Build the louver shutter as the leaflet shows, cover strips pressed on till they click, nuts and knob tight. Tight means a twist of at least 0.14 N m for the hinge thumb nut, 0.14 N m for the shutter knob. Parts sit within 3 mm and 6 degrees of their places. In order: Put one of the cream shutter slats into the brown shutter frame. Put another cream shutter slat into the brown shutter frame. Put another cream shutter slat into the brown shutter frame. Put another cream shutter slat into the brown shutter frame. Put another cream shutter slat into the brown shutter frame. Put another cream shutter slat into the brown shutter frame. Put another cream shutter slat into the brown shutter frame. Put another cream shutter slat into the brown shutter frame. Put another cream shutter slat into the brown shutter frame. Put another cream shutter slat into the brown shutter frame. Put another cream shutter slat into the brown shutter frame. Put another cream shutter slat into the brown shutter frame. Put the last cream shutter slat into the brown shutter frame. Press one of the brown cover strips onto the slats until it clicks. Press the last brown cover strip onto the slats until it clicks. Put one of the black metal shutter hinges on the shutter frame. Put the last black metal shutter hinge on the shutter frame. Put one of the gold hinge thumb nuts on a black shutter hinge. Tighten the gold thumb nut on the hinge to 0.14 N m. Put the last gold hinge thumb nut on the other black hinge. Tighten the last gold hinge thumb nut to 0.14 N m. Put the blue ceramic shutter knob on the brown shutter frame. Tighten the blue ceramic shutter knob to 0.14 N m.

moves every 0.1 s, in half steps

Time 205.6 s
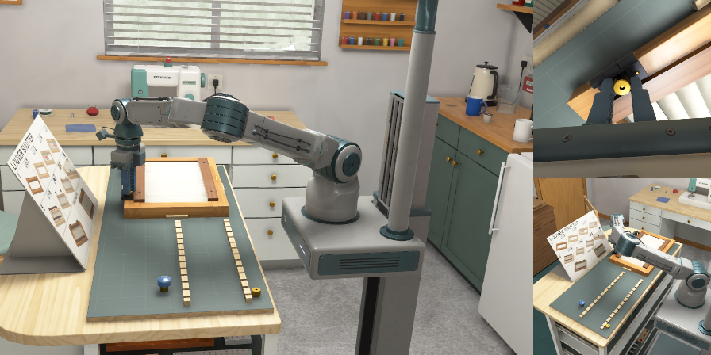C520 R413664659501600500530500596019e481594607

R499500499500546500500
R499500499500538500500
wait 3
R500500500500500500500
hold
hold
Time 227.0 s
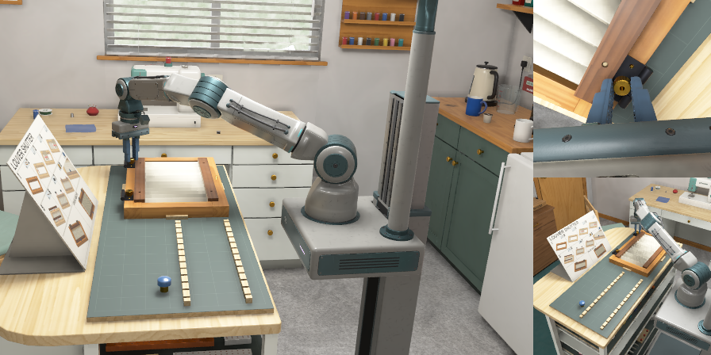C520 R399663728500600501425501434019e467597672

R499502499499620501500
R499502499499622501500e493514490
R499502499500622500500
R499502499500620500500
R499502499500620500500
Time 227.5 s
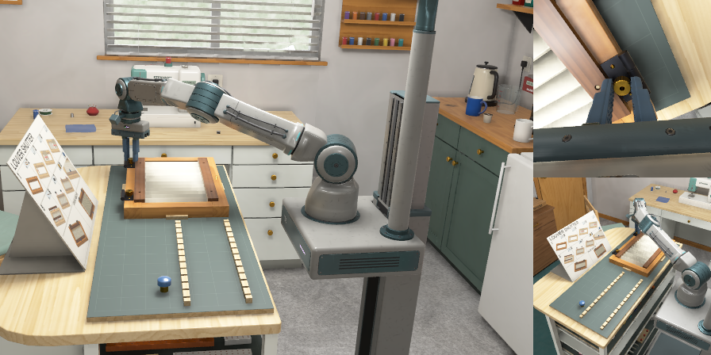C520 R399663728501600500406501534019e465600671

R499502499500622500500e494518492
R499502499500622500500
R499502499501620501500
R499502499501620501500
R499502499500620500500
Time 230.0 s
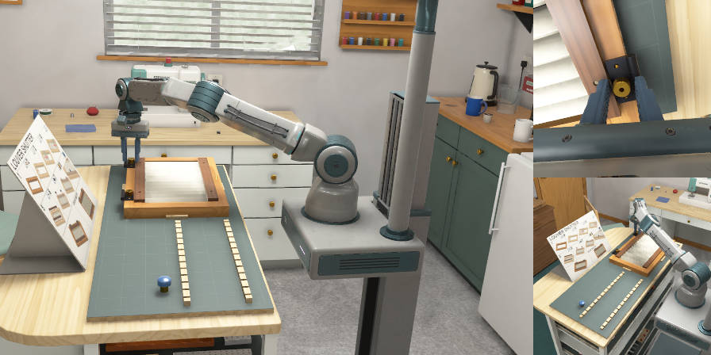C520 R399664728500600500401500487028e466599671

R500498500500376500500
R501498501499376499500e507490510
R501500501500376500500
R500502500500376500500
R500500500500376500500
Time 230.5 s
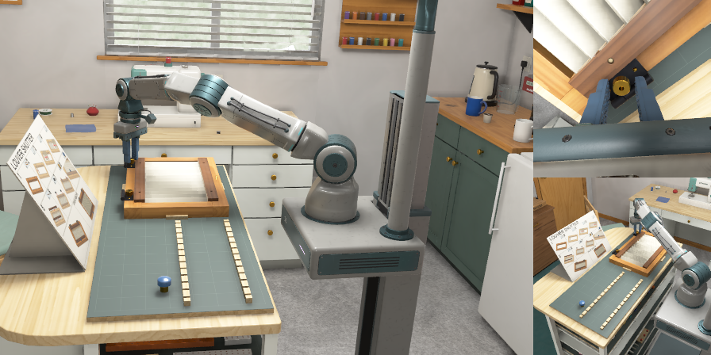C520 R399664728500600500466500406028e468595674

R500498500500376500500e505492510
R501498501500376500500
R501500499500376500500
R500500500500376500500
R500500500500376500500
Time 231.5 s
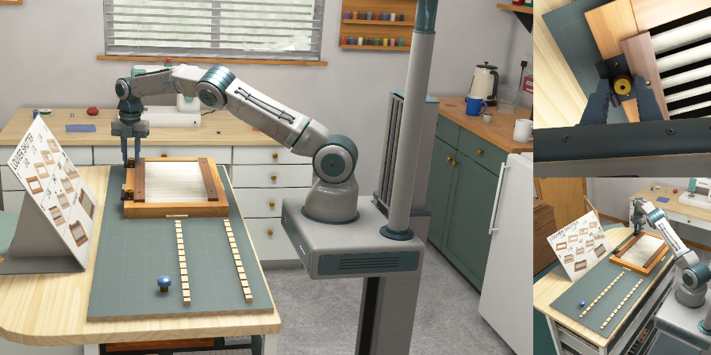C520 R399663728500600500600500496028e471590680

hold
hold
R500500500500528500488
R501500499500558500500
R500502500500588500500
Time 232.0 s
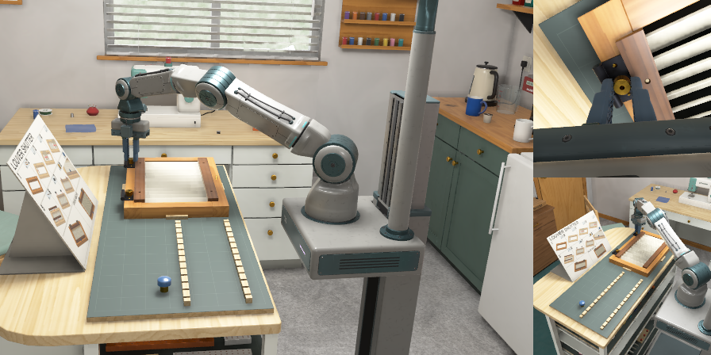C520 R399663728500600500599500486019e471591679

R500502500500610500500e491512483
R500502500500622500500
R500502500500624500500
R500502500500624500500
R500502500501624499500
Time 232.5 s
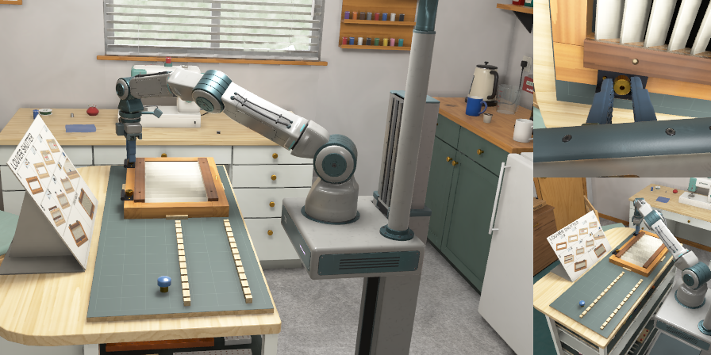C520 R399663728500600500543500410019e469593676

R501502499501624499500e491516483
R501502499500624500500
R500502497500624500500
R500502497500624500500
R500502497500624500500e490516488
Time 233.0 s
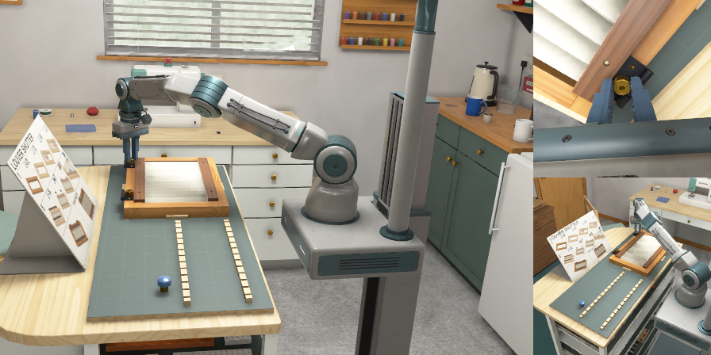C520 R399663728500600500439500421019e467596673

R500502497500624500500
R499502499500624500500
R499502499500624500500
R499502499500624500500e494516492
R499502499500624500500
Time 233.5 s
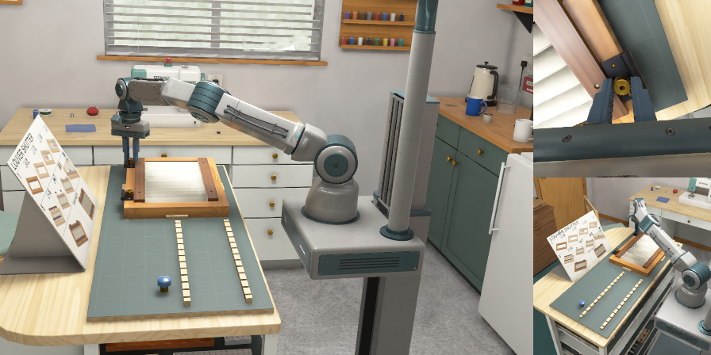C520 R399664728501600500404500530019e465600671

R499502499500624500500
R499502499500624500500
R499502499500624500500e495516490
R499502499501624501500
R499502499501624501500
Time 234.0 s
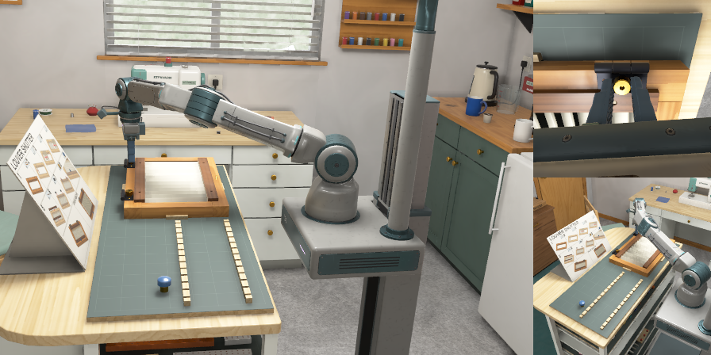C520 R399664728501600500483500599019e464603669

R499502499500620500500
R499502499500602500500e496512499
R499502499500576500500
R499502499500544500500
hold
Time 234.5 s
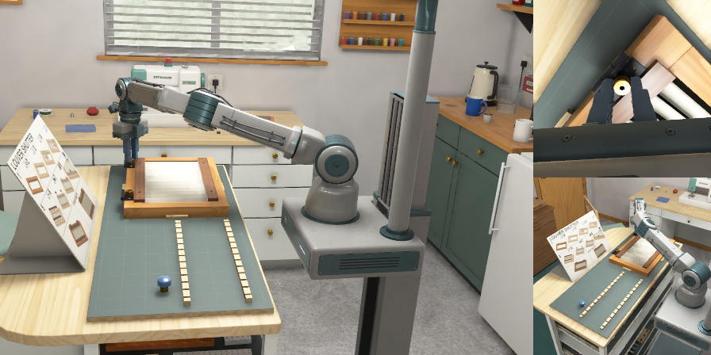C520 R399664728501600500558499582019e463605669

hold
hold
R499500499500472500509
R499500499500442500500
R499500499499410501500e503494500
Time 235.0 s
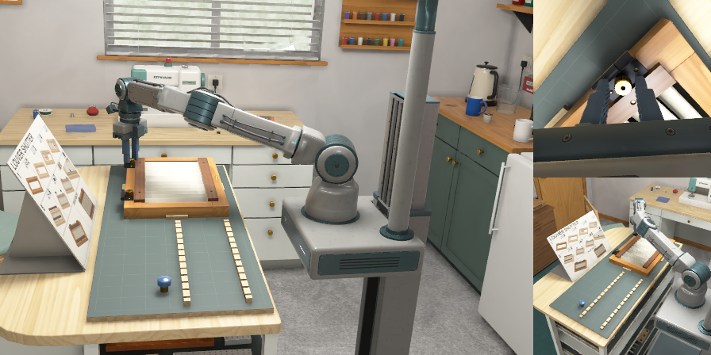C520 R399664728501600500543499590028e464604669

R501500501499388501500
R501500501500378500500
R500500500500376500500
R500500500500376500500e503492503
R500500500500376500500
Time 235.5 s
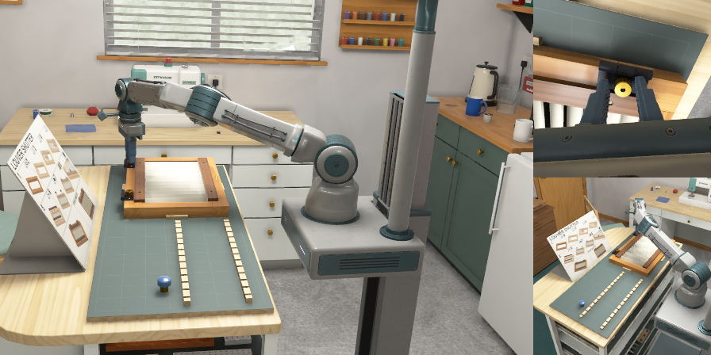C520 R399664728500600500453500588028e464602670

R500500500500376500500
R500498500500376500500
R501498501500378500500e504488507
R500500500499378499500
R500500500499376499500
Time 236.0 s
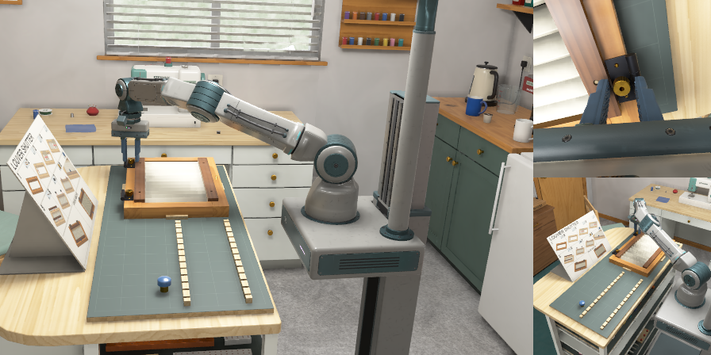C520 R399664728501600500401501488028e466599671

R500500500500376500500e504488507
R500500500500376500500
R501500499500376500500
R501498501500376500500e506488508
R501498501500376500500
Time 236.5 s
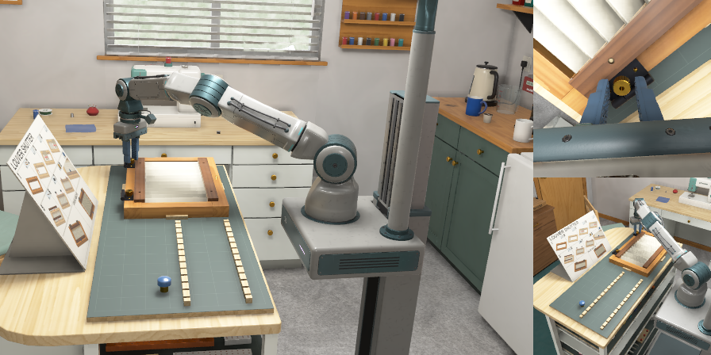C520 R399664728500600501456501410028e467595674

R499500499500376500500
R500500500499376499500
R501500501499376499500e506494508
R500500500500376500500
R499500499500378500500
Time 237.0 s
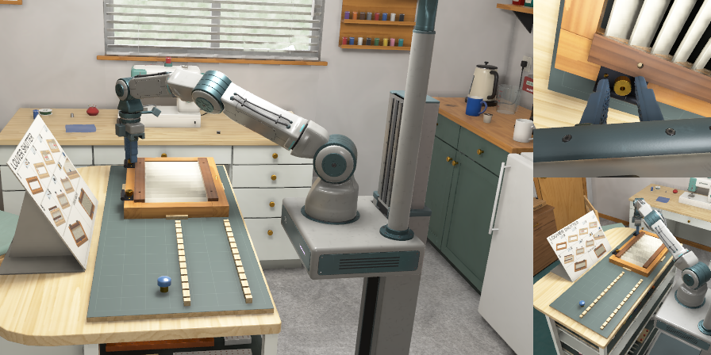C520 R399664728500600500569500427028e469593676

R500500500500380500500
R501500501500398500500
R500500500500422500500
R501498499500456500500
hold
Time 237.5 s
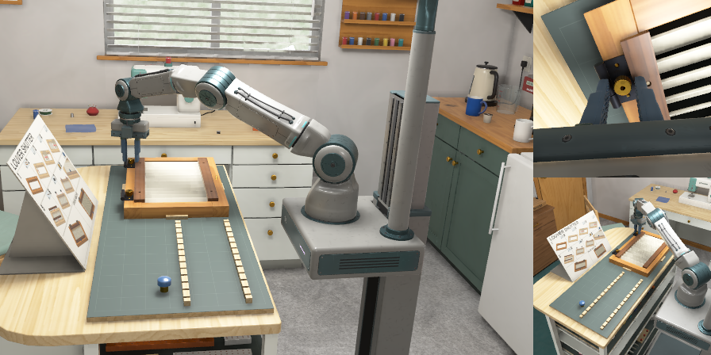C520 R399664728500600501600500495028e471590680

R500500500
hold
hold
R500500500500528500488
R500498500500558500500
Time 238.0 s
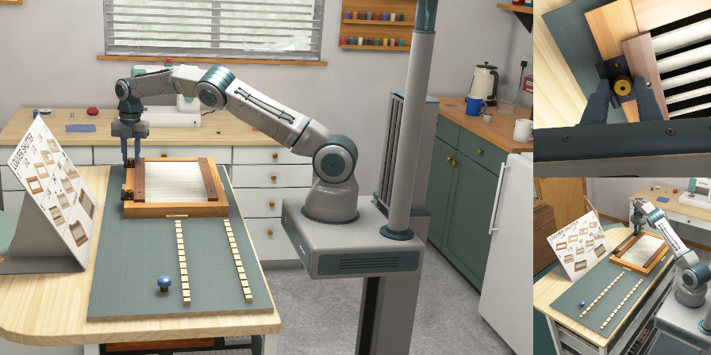C520 R399664728500600501600500497028e471591679

R500500500500588500500e492510485
R500500500500610500500
R500500500500622500500
R500500500500624500500
R500500500500624500500e492514485
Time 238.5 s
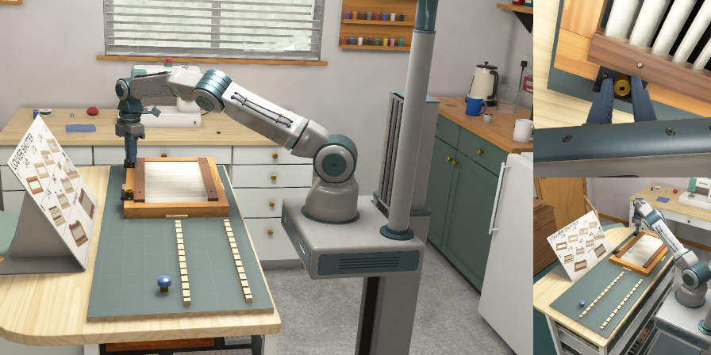C520 R399664728500600500552500414019e469593677

R500500500500624500500
R500500500501624499500
R501500499501624499500
R501500499500624500500
R501500499501624501500e491512483
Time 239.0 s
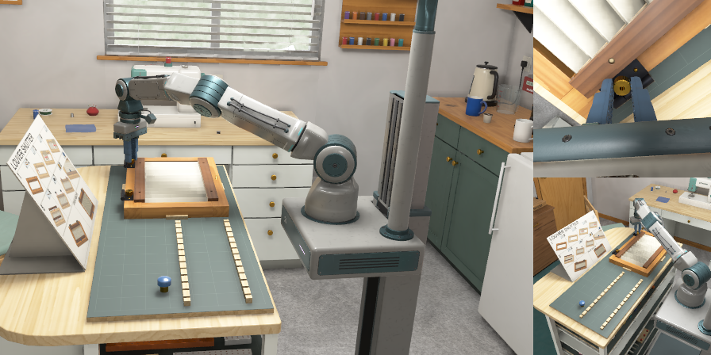C520 R399664728500600500457500410019e467596674

R501500499500624500500
R501500499500624500500
R500500500500622500500
R500500500500624500500e493516493
R499500499500624500500
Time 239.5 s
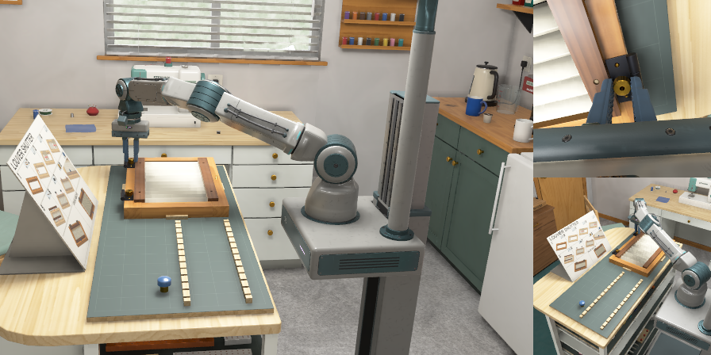C520 R399664728500600500400500508019e466599671

R499500499500624500500
R499500499500624500500
R499500499500624500500e494516492
R499500499500624500500
R500500500500624500500
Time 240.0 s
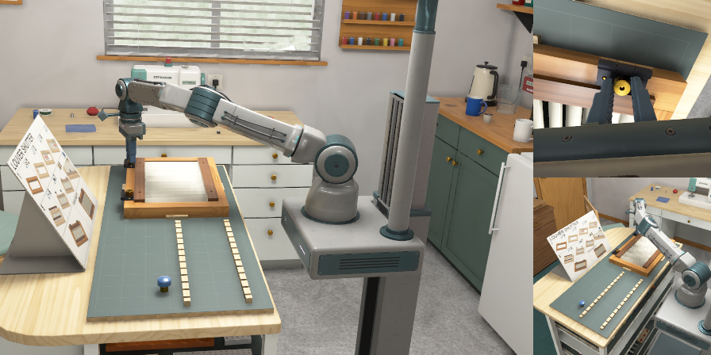C520 R399664728501600500462500593019e464603669

R499500499500624500500
R499500499500620500500e496514493
R500500497500602500500
R499500499500576500500
R499500499500544500500
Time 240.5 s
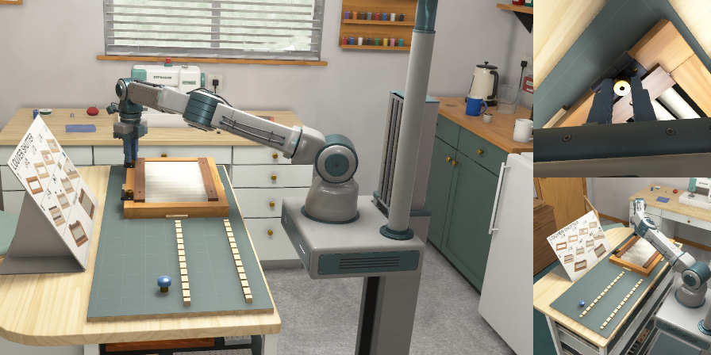C520 R399664728500600500548500588019e463605668

hold
hold
hold
R499500499500472500510
R499500499500442500509
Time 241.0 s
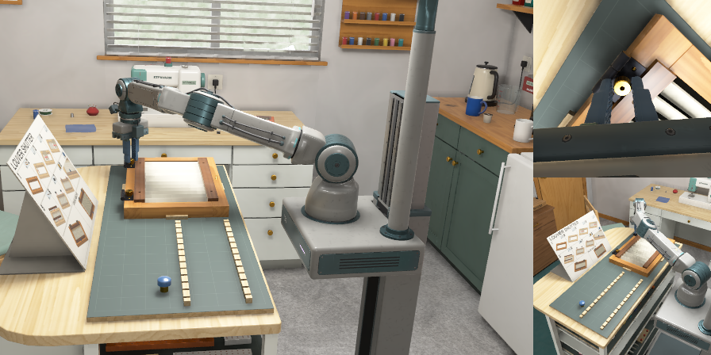C520 R399664728501600500554500584029e463605668

R501500501500410500500e504496498
R503500503500390500500
R501500501500378500500
R500498500500376500500
R500498500500376500500e504488504
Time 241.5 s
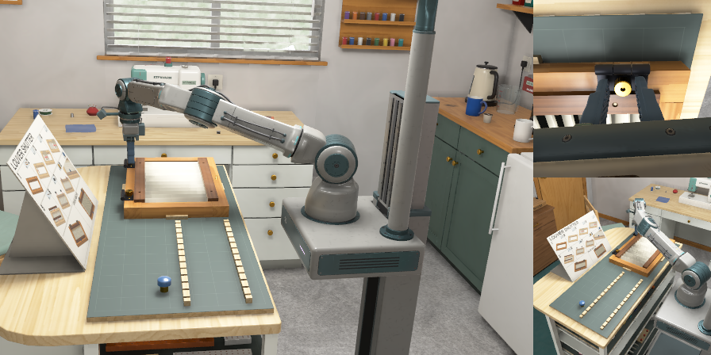C520 R399664728500600500463500593028e464602669

R500500500500378500500
R500500500500378500500
R500500500500376500500e502490507
R501500501499376499500
R500500500499376499500
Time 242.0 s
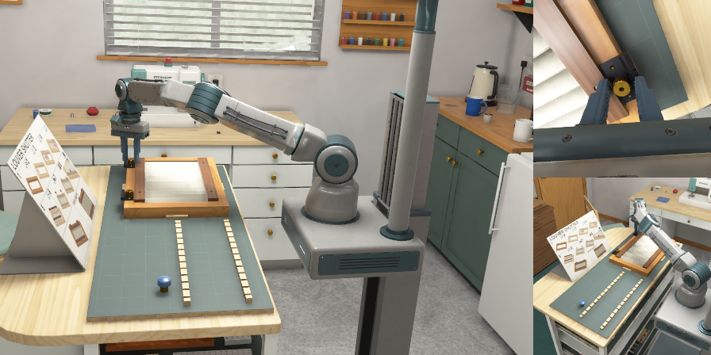C520 R399664728501600500400501510028e465600671

R500498500500376500500
R501498499499376501500e504488504
R501500499500376500500
R501502501500378500500
R500500500500378500500
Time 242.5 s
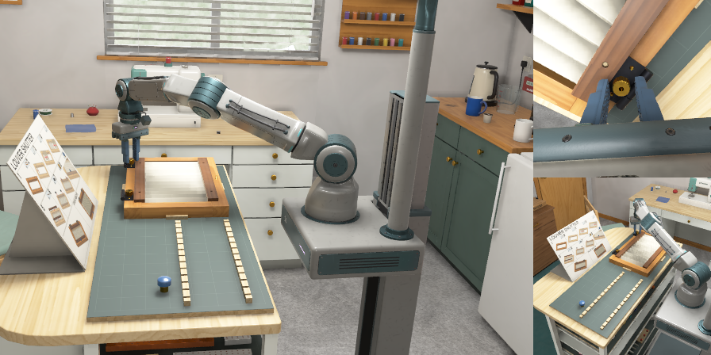C520 R399664728500600500446500416028e467596673

R500498500500376500500
R499500499500376500500e505492510
R500500500500376500500
R500500500500376500500
R501498501500376500500
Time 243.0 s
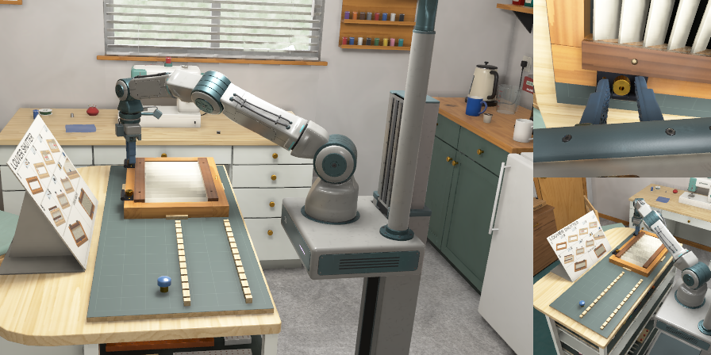C520 R399664728500600500550500413028e469593676

R501500501500378500500e506492511
R500500500500380500500
R499500499500398500500
R500498500500424500500
R501500501500458500500
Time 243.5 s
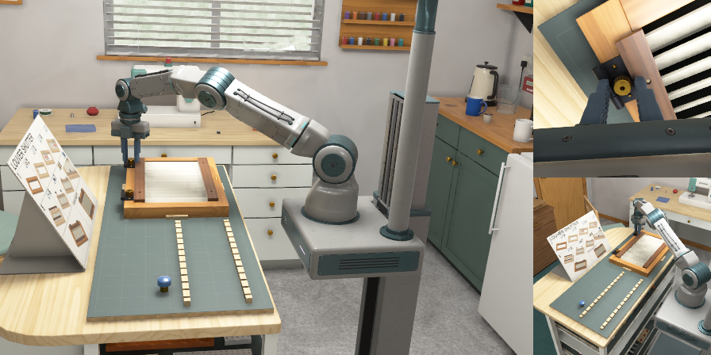C520 R399664728500600500599500489028e471591679

R501500499500484500500
hold
R500498500500500500500
hold
hold
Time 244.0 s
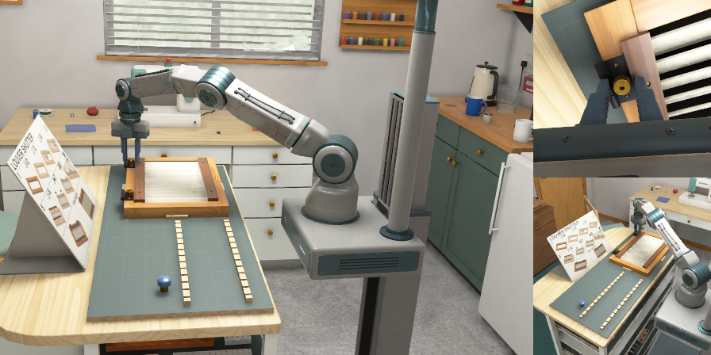C520 R399664728500600500600500497028e471591679

R500500500500528500488
R500500500500558500500
R500500500500588500500e492510485
R500500500500610500500
R500502500500620500500
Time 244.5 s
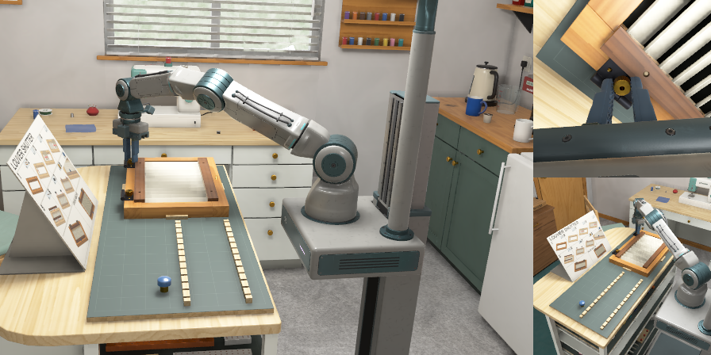C520 R399664728500600500588500453019e470592677

R500502500500624500500
R500502500501624499500
R500502500501624499500e491516483
R500502500500624500500
R500502500500624500500
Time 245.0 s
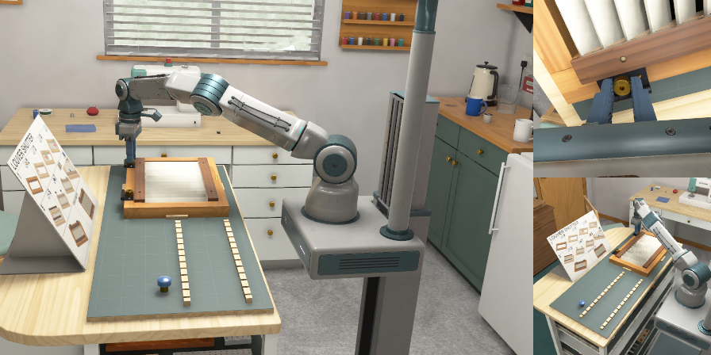C520 R399664728500600500487500401019e468595674

R500502500500624500500
R500502500500624500500e492514488
R500502500500624500500
R500502500500622500500
R500502500500622500500
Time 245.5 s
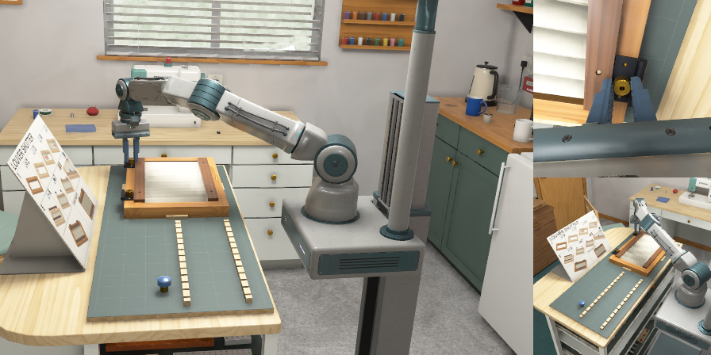C520 R399664728500600500410500456019e466598672

R500502500501624499500e494518489
R500502500501624499500
R499502499500624500500
R499502499500624500500
R499502499500624500500e495516490
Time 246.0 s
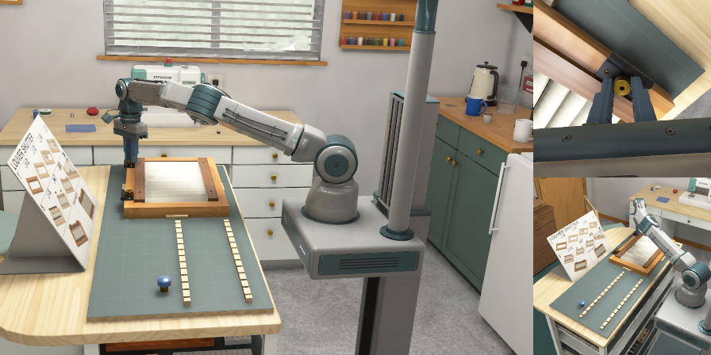C520 R399664728501600500427500568019e465601670

R500502500500624500500
R500502500500624500500
R500502500500624500500
R499502499501620499500e497516492
R499502499501602499500
